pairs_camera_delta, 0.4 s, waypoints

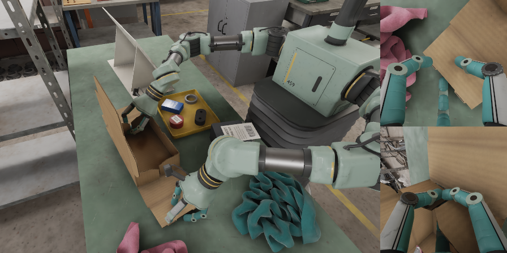R -222 11 797, -59 78 20, 77 48 42, 1, tips 0 -9 144, 5 1 142, -11 2 144. L -33 229 583, -49 71 50, -29 -68 67, 43, tips 0 30 147, 25 -15 146, -25 -15 146. Base. Camera 1460, 3 -71 -71

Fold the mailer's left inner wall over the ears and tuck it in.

R: position x=-1 y=+10 z=+8 rotation rx=+0.3 ry=-0.5 rz=+1.4 grip=-1 thumb thumb_x=+0 thumb_y=+9 thumb_z=-6 index index_x=-11 index_y=-4 index_z=-7 middle middle_x=+16 middle_y=-5 middle_z=-9 | L: position x=-6 y=-13 z=-1 rotation rx=+4.3 ry=-1.7 rz=+1.8 grip=+1 thumb thumb_x=+0 thumb_y=-1 thumb_z=-1 index index_x=+0 index_y=+0 index_z=+0 middle middle_x=-1 middle_y=+0 middle_z=+0 | base forward=+0 left=+0 turn_left=+0.0
